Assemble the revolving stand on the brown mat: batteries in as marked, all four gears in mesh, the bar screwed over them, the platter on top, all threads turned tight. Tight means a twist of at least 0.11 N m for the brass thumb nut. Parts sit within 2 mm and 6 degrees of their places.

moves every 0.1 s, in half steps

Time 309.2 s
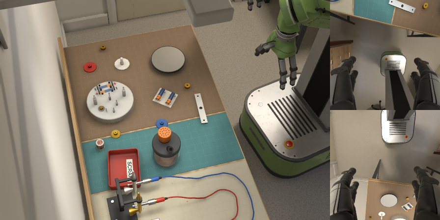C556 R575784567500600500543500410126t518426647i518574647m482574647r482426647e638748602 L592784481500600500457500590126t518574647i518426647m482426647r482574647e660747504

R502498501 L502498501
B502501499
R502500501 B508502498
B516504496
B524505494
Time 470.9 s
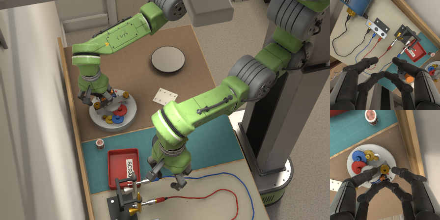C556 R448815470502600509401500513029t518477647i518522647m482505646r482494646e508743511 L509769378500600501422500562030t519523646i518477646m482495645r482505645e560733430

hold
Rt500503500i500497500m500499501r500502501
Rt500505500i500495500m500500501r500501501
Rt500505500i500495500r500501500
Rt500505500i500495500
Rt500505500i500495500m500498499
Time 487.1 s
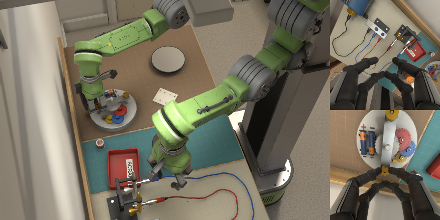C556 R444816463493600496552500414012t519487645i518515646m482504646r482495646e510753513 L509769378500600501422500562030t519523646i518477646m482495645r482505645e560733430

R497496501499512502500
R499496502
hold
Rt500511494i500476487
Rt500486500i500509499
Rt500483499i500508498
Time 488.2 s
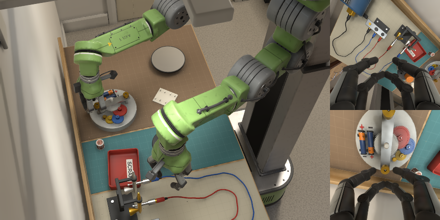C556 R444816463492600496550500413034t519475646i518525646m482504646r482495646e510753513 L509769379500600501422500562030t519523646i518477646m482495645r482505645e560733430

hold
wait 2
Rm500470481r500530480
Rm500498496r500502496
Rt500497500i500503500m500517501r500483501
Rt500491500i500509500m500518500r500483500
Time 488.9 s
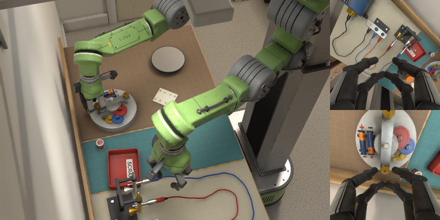C556 R444816463492600496550500413033t519476647i518524647m482511645r482489645e510753513 L509769378500600501422500562030t519523646i518477646m482495645r482505645e560733430

Rt500486500i500514500m500521502r500479502
Rt500483500i500517500m500524501r500476501
Rt500483500i500518500m500524501r500476501
Rt500482500i500519500m500523500r500477500
Rt500482500i500519500m500520500r500480500
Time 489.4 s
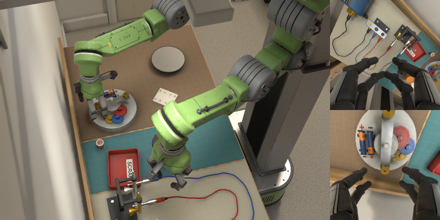C556 R444816463492600496550500413078t519453647i518546647m482542647r482458647e510753513 L509769378500600501422500562030t519523646i518477646m482495645r482505645e560733430

Rt500485500i500519499m500519499r500481499
Rt500482500i500519500m500518500r500482500
Rt500485500i500516500m500514500r500482500
Ri500510500m500511501r500485500
Rm500509500
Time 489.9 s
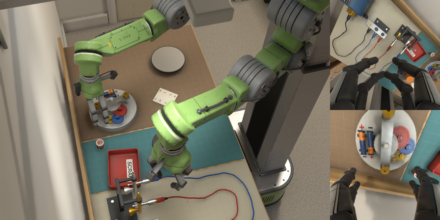C556 R444816463492600496550500413126t519427647i518574647m482569647r482428647e510753513 L509769378500600501422500562030t519523646i518477646m482495645r482505645e560733430

Rm500507500
Rt500499500
hold
R503488503
R504472506
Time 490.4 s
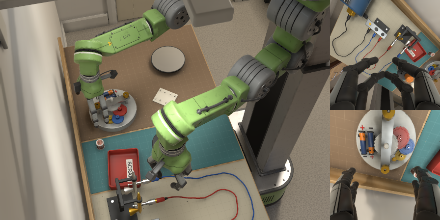C556 R444814463492600496550500413126t519426647i518574647m482574647r482426647e510753513 L509769378500600501422500562030t519523646i518477646m482495645r482505645e560733430

R520466521
R541470544
R561482564501502498500
R573492578501502496500
R579500582502502494500
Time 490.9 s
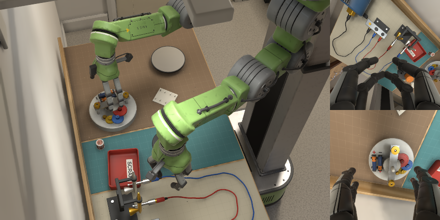C556 R458809478492600495549500413126t519426647i518574647m482574647r482426647e522763523 L509769379500600501422500562030t519523646i518477646m482495645r482505645e560733430

R579502582504504495500
R578502582504504495500
R578500582504504495500
R579502584505502493500
R581502585503502493500
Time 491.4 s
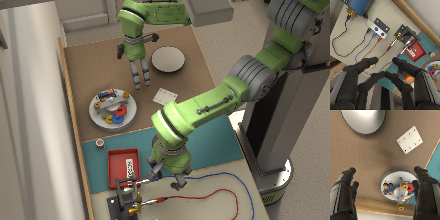C556 R477809497495600497546500411126t519426647i518574647m482574647r482426647e541771539 L509769378500600501422500562030t519523646i518477646m482495645r482505645e560733430

R579504582502504494500
R579506582504504495500
R579510582504502495500
R578518582504504495500
R572530575
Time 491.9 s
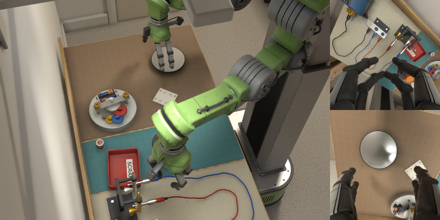C556 R500811521498600499543500410126t519426647i518574647m482574647r482426647e564772553 L509769379500600501422500562030t519523646i518477646m482495645r482505645e560733430

R564544568501502496500
R544550547
R520546521
R505530504503500499500
hold
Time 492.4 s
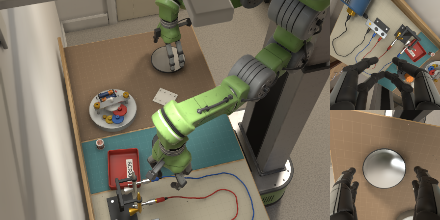C556 R507822528500600500543500410126t519426647i518574647m482574647r482426647e577774558 L509769379500600501422500562030t519523646i518477646m482495645r482505645e559733429

hold
hold
hold
hold
R501500503
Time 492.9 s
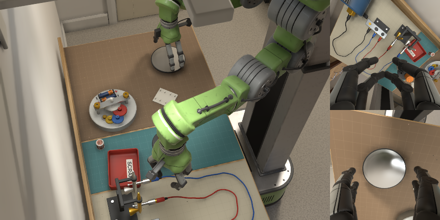C556 R507822528500600500543500410126t519426647i518574647m482574647r482426647e577774558 L509769379500600501422500562030t519523646i518477646m482495645r482505645e560733430

R502502501
hold
hold
R500514504
R500528504
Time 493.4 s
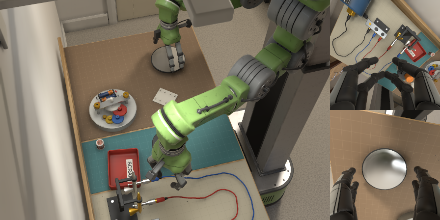C556 R507823528500600500543500410126t519426647i518574647m482574647r482426647e577774558 L509769379500600501422500562030t519523646i518477646m482495645r482505645e560733430

R503536503
R503536503
R501530503
R501520503
R502510501
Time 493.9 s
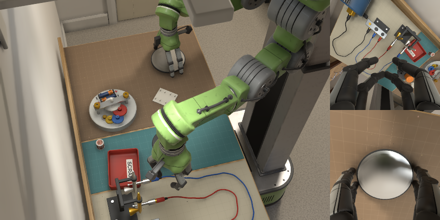C556 R507832529500600500543500410126t519426647i518574647m482574647r482426647e578775558 L509769379500600501422500562030t519523646i518477646m482495645r482505645e559733429

hold
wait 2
Rt500506500i500494500m500494500r500505500
Rt500512500i500489500m500489500r500511500
Rt500505501i500497501m500497501r500503501
Rt500506502i500489503m500489503r500511503
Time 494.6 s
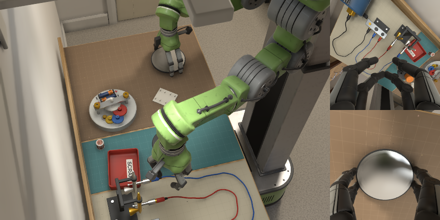C556 R507832529500600500543500410122t519432647i518569646m482569647r482431647e578775559 L509769379500600501422500562030t519523646i518477646m482495645r482505645e559733429

Rt499513504i500476505m500476505r500522505
Rt499517504i500470505m500470505r500528505
R501500503
Ri500473504m500474504
Rt500518503i500474504
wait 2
R502484501
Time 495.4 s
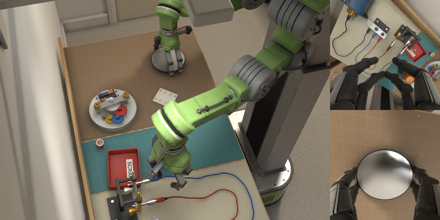C556 R507832529500600500543500410119t519432648i518567648m482567648r482432648e578775558 L509769379500600501422500562030t519523646i518477646m482495645r482505645e559733429

R500464500
R494438493
R486422482
R468422460
R450432440
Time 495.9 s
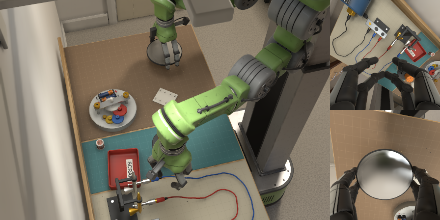C556 R502815522500600500542500409119t519432648i518567648m482567648r482432648e571773556 L509769379500600501422500562030t519523646i518477646m482495645r482505645e559733429

R439450425
R435468419
R432480416
R432486416
R432492416
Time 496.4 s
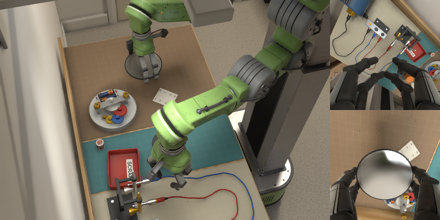C556 R484808500501600501542500409119t519432648i518567648m482567648r482432648e546770542 L509769379500600501422500562030t519523646i518477646m482495645r482505645e560733430

R432496416
R432498416
R430498415
R433498418
R440498427
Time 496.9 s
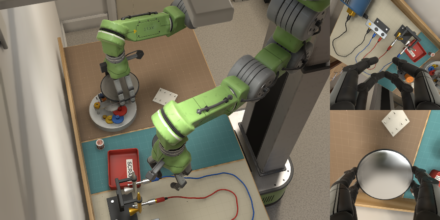C556 R465808477501600501543500410119t519432648i518567648m482567648r482432648e525764524 L509769378500600501422500562030t519523646i518477646m482495645r482505645e560733430

R456502448
R474508468
R490506487
R498502499
hold
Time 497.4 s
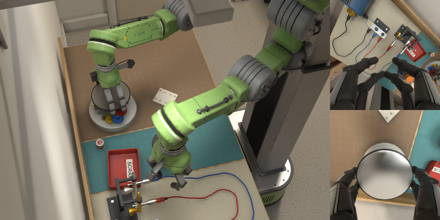C556 R460809470500600500543500410119t519432648i518567648m482567648r482432648e519760518 L509769379500600501422500562030t519523646i518477646m482495645r482505645e560733430

hold
hold
hold
R501500503
R502504505
R502508505
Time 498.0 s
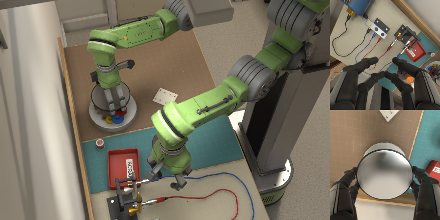C556 R459810471500600500543500410119t519432648i518567648m482567648r482432648e519761518 L509769378500600501422500562030t519523646i518477646m482495645r482505645e560733430

R503508503
R502508501
R502508501
R501508503
R501508503
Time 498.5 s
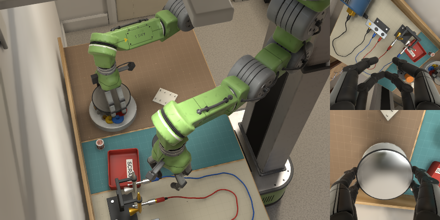C556 R460813471500600500543500410119t519432648i518567648m482567648r482432648e519762519 L509769378500600501422500562030t519523646i518477646m482495645r482505645e560733430

R501508503
R503508503
R503506503
hold
hold
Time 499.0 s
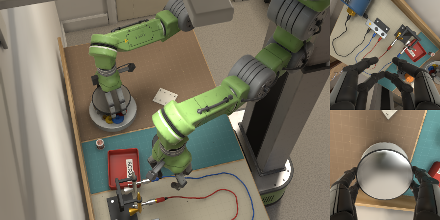C556 R460814471500600500543500410119t519432648i518567648m482567648r482432648e519762519 L509769379500600501422500562030t519523646i518477646m482495645r482505645e560733430

hold
R501498503
hold
hold
hold
hold
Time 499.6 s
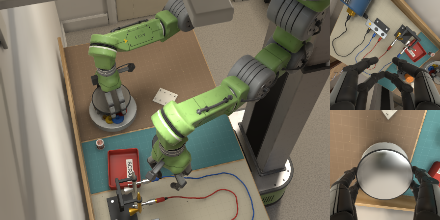C556 R459814471500600500543500410119t519432648i518567648m482567648r482432648e519762519 L509769378500600501422500562030t519523646i518477646m482495645r482505645e560733430

R501498503
hold
Rt498517503i501473504m501474504r501527504
Rt499512503i501481504m501482504r501519504
Rt500503501i500495502m500495502r500505502
Rt501500500i500501500m500501500r500499500
Rt500499500i500501500m500501500r500499500
Rt500498500i500501500m500501500r500499500
Rt500498500
Ri500501501
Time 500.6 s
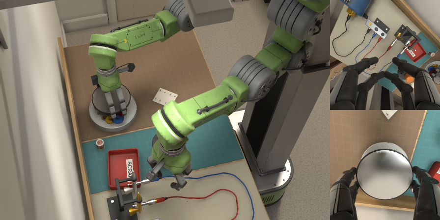C556 R459814471500600500543500410125t519429647i518570648m482570648r482429648e519762519 L509769378500600501422500562030t519523646i518477646m482495645r482505645e560733430

hold
R501496503
R503488503i500499500
R503476503
R505456504t500499500
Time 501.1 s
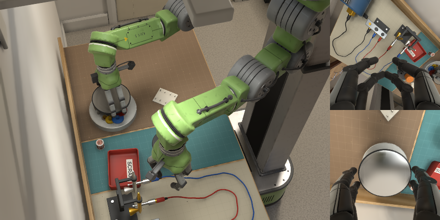C556 R460811471500600500543500409126t519428647i518570648m482570648r482430648e519761519 L509769378500600501422500562030t519523646i518477646m482495645r482505645e560733430

R511440511t500498500i500502499m500502500r500499500
R530430527t499498500i500503499m500503499r500498499
R549430540i500503499m500503499r500497499
R558436549m500502499
R557446548t500500499
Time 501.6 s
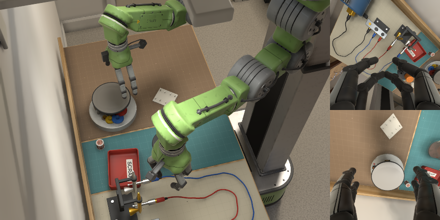C556 R470793479499600499542499409126t518426647i518573647m482573647r482427647e526760524 L509769378500600501422500562030t519523646i518477646m482495645r482505645e560733430

R544462536i500501499
R529476524m500501500r500499500
R515490512
hold
hold
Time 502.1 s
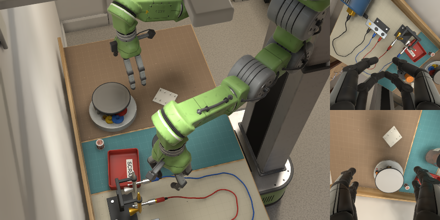C556 R475789483500600500543500410126t519426646i518574646m482574647r482426647e532755528 L509769378500600501422500562030t519523646i518477646m482495645r482505645e560733430

R501498503
hold
hold
hold
hold
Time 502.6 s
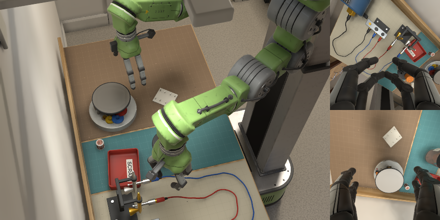C556 R475789483500600500543500410126t519426646i518574646m482574647r482426647e531754528 L509769379500600501422500562030t519523646i518477646m482495645r482505645e560733430

hold
hold
R501498503
hold
hold
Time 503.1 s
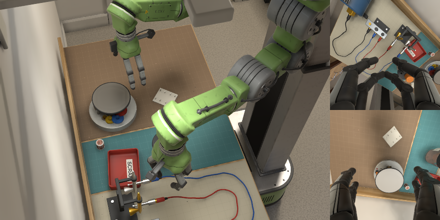C556 R475789483500600500543500410126t519426646i518574646m482574647r482426647e531754528 L509769378500600501422500562030t519523646i518477646m482495645r482505645e560733430

hold
hold
hold
hold
hold
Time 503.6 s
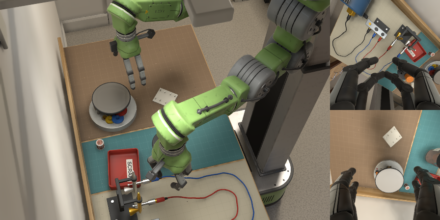C556 R475789483500600500543500410126t519426646i518574646m482574647r482426647e531754528 L509769378500600501422500562030t519523646i518477646m482495645r482505645e560733430

done
